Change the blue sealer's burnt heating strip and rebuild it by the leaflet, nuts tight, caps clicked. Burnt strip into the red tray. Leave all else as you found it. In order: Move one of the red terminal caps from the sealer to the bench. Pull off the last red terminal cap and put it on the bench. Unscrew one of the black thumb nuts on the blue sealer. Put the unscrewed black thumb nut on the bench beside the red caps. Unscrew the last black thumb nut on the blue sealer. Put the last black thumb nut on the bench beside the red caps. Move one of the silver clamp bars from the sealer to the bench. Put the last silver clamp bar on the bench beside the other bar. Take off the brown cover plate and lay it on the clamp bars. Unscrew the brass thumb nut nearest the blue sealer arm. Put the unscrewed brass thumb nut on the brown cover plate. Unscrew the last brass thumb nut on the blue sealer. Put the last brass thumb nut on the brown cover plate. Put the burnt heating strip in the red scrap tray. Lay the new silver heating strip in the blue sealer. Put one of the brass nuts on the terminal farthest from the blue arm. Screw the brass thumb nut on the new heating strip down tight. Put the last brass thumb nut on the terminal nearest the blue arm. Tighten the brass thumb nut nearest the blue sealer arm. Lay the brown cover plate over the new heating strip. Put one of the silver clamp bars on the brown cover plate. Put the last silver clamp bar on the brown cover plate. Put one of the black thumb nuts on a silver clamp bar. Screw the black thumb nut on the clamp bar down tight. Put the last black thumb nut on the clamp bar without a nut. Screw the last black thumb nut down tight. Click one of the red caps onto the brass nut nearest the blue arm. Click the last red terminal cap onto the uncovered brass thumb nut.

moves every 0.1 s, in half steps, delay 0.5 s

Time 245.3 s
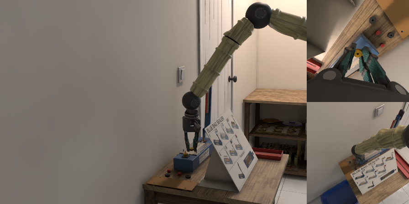C511 R542643686499599514400500494020e618493679

R538500608500472500500e550506600
R538502605500472500500e548510591
R533504596500474500500e547512582
R526504574501478501500e539512564
R520504553503484500500
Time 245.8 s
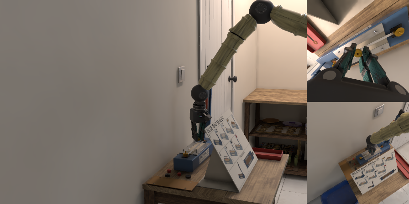C511 R553640717496599513405500468020e628487705

R513500533501490499500
R508498518500494500500
hold
hold
R501496496
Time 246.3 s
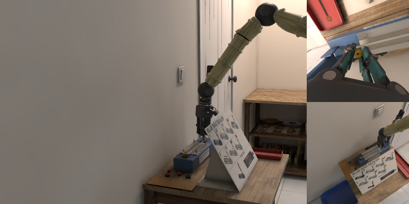C511 R562642743492599511416500446020e641490729

hold
hold
hold
hold
hold
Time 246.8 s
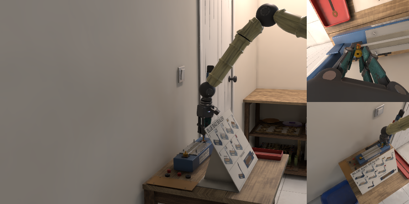C511 R563642747492599511418500443020e644491733

hold
hold
hold
hold
R501502501
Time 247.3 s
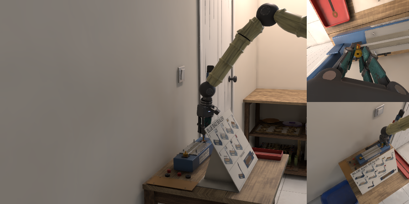C511 R563641746492599511418500443020e644490733

R500500500
R501498499
hold
hold
hold
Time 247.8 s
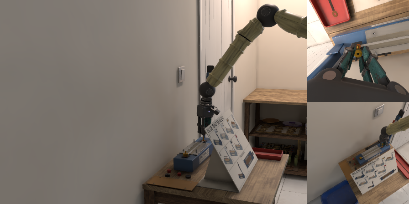C511 R563642747492599511418500443020e644492734

R501502499
R500506500501500499500
R500510500
R500510500
R500510500
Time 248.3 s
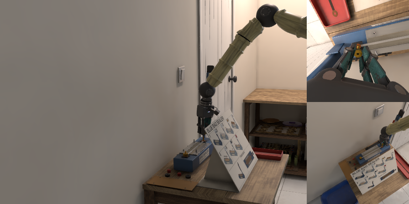C511 R563642747492599511418500443020e644491734

R500508500
R501508499
R501508499501500501500
R501508499
R500508500
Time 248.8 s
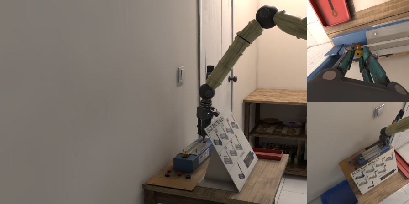C511 R563644747493599512418501443020e643494733

R500508500
R501510499
R501510499
R500508500
R500502500
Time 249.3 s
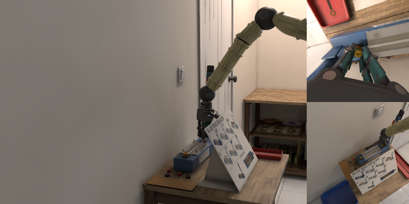C511 R563647747492599512418501443020e642495733

R501498499
hold
hold
hold
hold
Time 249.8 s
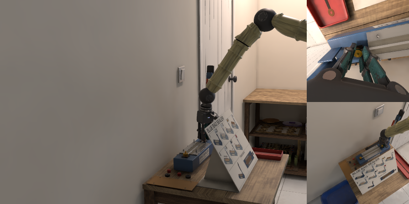C511 R563650747493599512418501443020e640497732

hold
R499498501500548500500
R497498500500594500500
R496498499501608501500e455498433
R496498499503608503500
R497498503504608501500e464510444
R497496503503610500500
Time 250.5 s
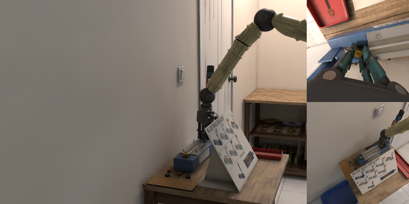C511 R563650747492599512418500443020e640497732

R497496503501610501500
R497496503504608501500
R497496503504608501500e478516467
R497496503503600500511
R497496503503560500500
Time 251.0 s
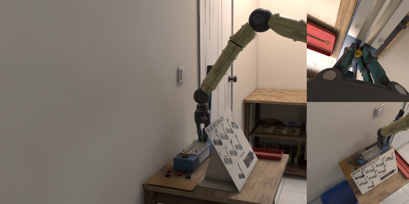C511 R563650747505599512407501536020e630498717

R499496501504508501500
R501498496501454501500e505492507
R501498496500416500500
R503498497500402500500e515484522
R503500497500398500500
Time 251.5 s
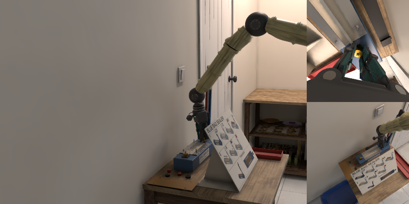C511 R562650747514599501482502598022e624502709

R501498499500398500500
R504498498500398500500e528484538
R504498498499398501500
R504498498499400501500
R503498500500400500500e539496559
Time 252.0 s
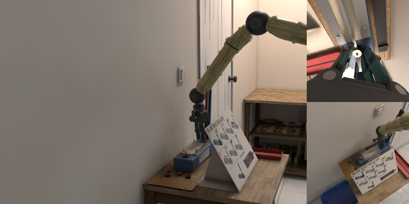C511 R562650747511599508440500580031e626500711

R503500497500406500485
R503500500500432500500
R501498499500472500500
R497498500500532500500e488498481
R497498500501584501500
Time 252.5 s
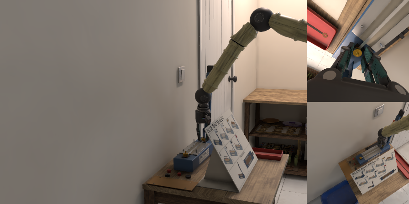C511 R562650747499599514400500494031e633496722

R496498499501606501500e458498436
R496496499501612501500
R496496502501612501500e464510447
R497496503503610500500
R497496503503610500500e472514456
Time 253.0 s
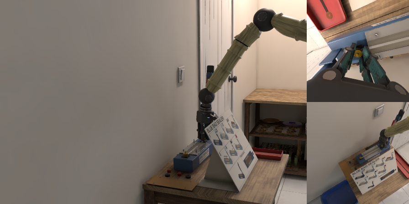C511 R563650747495599512410500457021e638497729

R497496503504610501500
R497496503504610501500e478516467
R497496503504602501511
R499496501503562500500
R499496499503510500500
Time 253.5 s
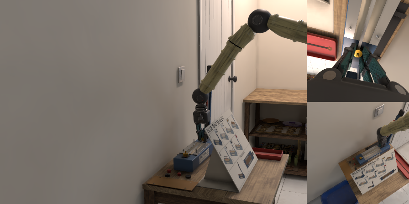C511 R562650747508599510416501554020e628499715

R500498497501456501500
R503498497501418501500e512486516
R504498498500402500500
R503498497500398500500
R501498499500400500500e523482531
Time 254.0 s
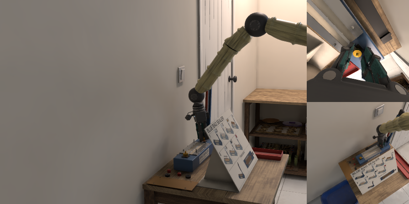C511 R562650748514599501489501599032e624503708

R503498497500398500500
R504498498500400500500
R504500498500400500500e534492552
R501498499500400500500
R503498500499406501485
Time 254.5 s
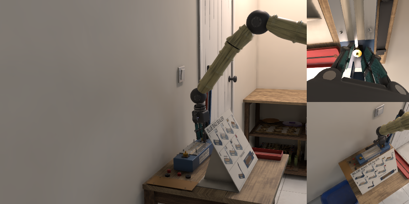C511 R562650747509599510426500567031e627499712

R503500500499432501500
R501500499500472500500e517506526
R500498497500532500500
R497498497500584500500
R497498497500606500493e456500435
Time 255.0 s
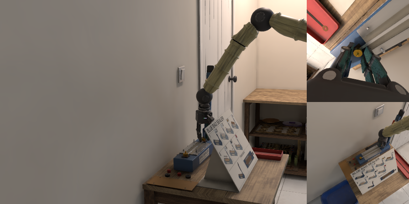C511 R562650747497599514403500475031e635496725

R497498497501610501504
R497498500503610500500e463514446
R496498502503610500500
R497498503501608501500e474514461
R497498503503610503500
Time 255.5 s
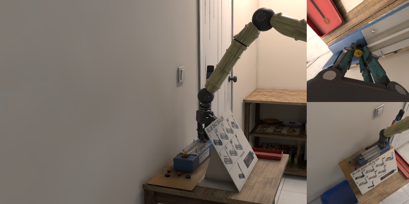C511 R563650747497599513403500474022e636496725

R497498503503610500500e480518471
R497498503503600500500
R499498501503562500500
R497498500504522501500
hold
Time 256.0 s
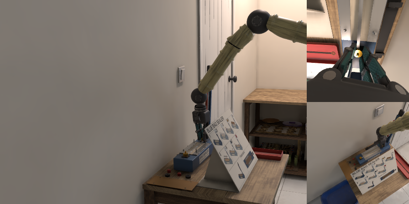C511 R562650747510599509429501570020e627500713

hold
R500500500500500500500
hold
hold
hold
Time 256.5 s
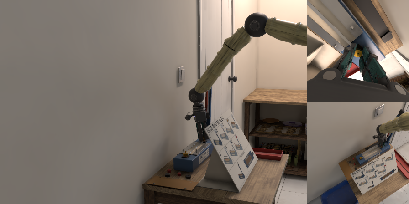C511 R562650747514599501491501600020e623503708

R500498500500496500511
R499496499500488500500
R499496499500452500500
R501498499500416500500
R503498497499402501500e518482524
R503498497499400501500
R504498498500398500500e523482534
R503498497501400501500
